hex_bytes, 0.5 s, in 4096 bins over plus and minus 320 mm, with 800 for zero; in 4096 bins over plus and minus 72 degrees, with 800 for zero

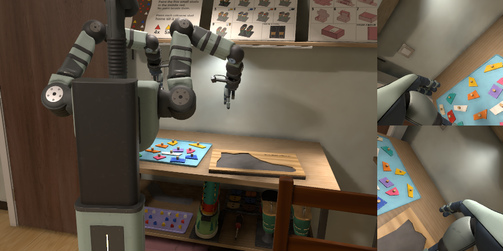R 177 296 1449, 0 100 0, 3 0 100, 81, tips 13 -11 103, 20 89 104, 5 90 105, -9 34 56. L -134 249 1550, 0 100 0, -3 0 -100, 81, tips 13 10 103, 18 -89 104, 3 -89 105, -11 -90 102. Base. Camera 1364, 0 26 96, 100 -2 0

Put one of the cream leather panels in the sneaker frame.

7F97FF8048008057FF0008008008008008008008008008008008008008027FE7FF8017FB80000080080080080080080080080080080080080087E93981C
